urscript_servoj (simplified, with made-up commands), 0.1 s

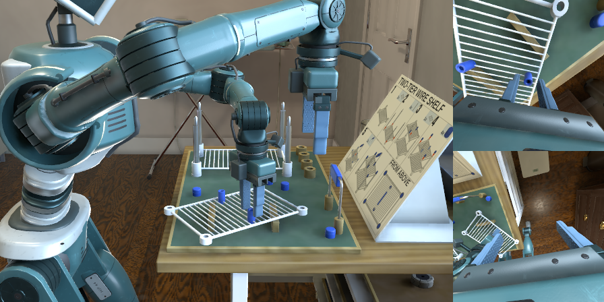R joints 124 41 -108 82 -66 99 -141, 500 -245 303, 0 0 -100, 0 -100 0, 110. L joints 83 9 -89 93 -98 90 -64, 410 -40 75, 1 0 -100, 53 -85 0, 36. Torso joints 420. Base. Camera 344 -1112 573, 1 95 -32, 100 -1 0
right: servoj([2.1629, 0.7088, -1.8820, 1.4240, -1.1476, 1.7236, -2.4636])
right: rq_move(0)
left: servoj([1.4418, 0.1491, -1.5544, 1.6164, -1.7094, 1.5753, -1.1149])
left: rq_move(171)
set_torso([0.420])
set_base([0.000, 0.000, 0.0000])

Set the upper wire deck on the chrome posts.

left: servoj([1.4216, 0.1486, -1.5718, 1.6110, -1.7311, 1.5547, -1.1170])
